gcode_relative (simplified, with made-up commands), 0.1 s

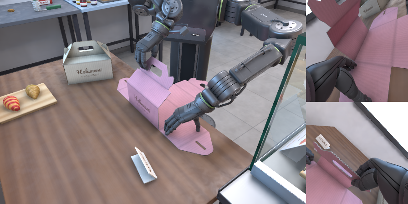R 481 -51 159, 7 -5 -100, 80 -60 9, 0, tips 13 34 104, 18 44 104, 4 44 105, -10 44 101, -23 42 91. L 591 105 12, 1 -3 -100, -28 96 -3, 81, tips 13 10 102, 18 -89 104, 3 -90 105, -11 -90 102, -24 -88 86. Base. Camera 1151 193 539, -76 -26 -60, -31 95 -1

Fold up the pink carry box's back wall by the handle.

T1 G91 G1 X-5.7 Y4.6 Z-11.2 A-0.4 B-0.5 C-0.2 S0.0
T2 G91 G1 X0.0 Y0.0 Z0.0 A0.0 B0.0 C0.0 S72.3
